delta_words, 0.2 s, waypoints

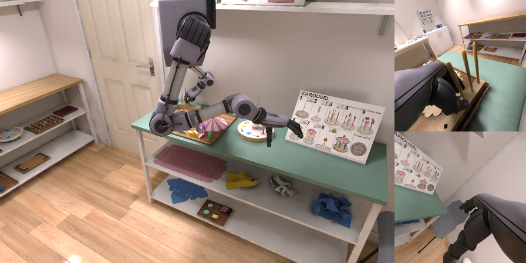R 317 579 871, 36 92 -13, 93 -35 11, 96, tips 15 -12 123, 26 105 124, 5 106 125, -16 106 122, -40 102 103. L -83 816 1774, -18 94 29, 87 2 48, 23, tips 15 -28 124, 22 -66 125, 5 -67 126, -11 -40 66, -27 -38 60. Base. Camera 885, -2 52 85, 100 4 0

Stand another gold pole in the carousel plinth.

R right 0t500500500i500500500m500500500r500500500 L right 0 tipaway 0 close 10t500495500i500504500m500506500r500500500l500500499 B500500500
